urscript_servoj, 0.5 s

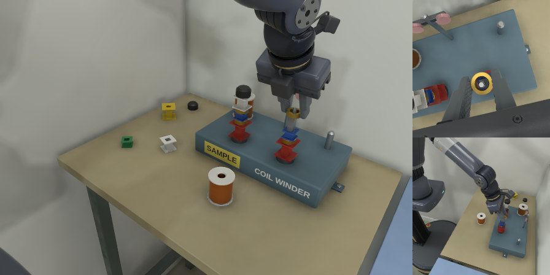R joints 18 41 78 10 35 -20, 634 -161 172, 45 -4 -89, -9 -100 0, 28. Torso joints 529. Camera 89 -316 451, 71 46 -54, 55 -83 2
servoj([0.3132, 0.7152, 1.3577, 0.1813, 0.6125, -0.3490])
rq_move(190)
set_torso([0.529])

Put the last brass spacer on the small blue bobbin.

servoj([0.3129, 0.7628, 1.3796, 0.2015, 0.5440, -0.3723])
rq_move(199)
